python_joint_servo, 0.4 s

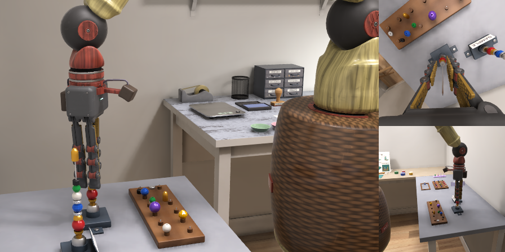R joints -22 25 29 88 0 38 30, 575 222 98, -1 -1 -100, 13 99 -1, 25. Torso joints 249. Camera 357 1159 449, 3 -97 -26, -100 -3 1
arm.servo_j([-0.387, 0.432, 0.514, 1.538, -0.004, 0.661, 0.523])
arm.gripper.move(0.025)
torso.move(0.249)

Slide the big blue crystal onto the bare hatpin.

arm.servo_j([-0.418, 0.309, 0.565, 1.681, -0.003, 0.587, 0.652])
